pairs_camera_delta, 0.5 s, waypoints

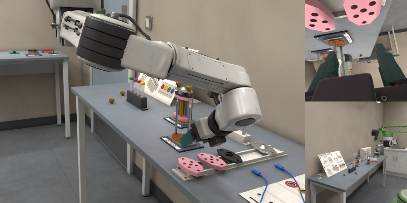R 120 110 921, -38 42 83, -88 11 -46, 63. Base. Camera 1277, 3 -96 -27

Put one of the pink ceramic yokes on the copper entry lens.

position x=-7 y=+32 z=-26 rotation rx=-0.3 ry=+0.0 rz=+0.7 | base forward=+0 left=+0 turn_left=+0.0
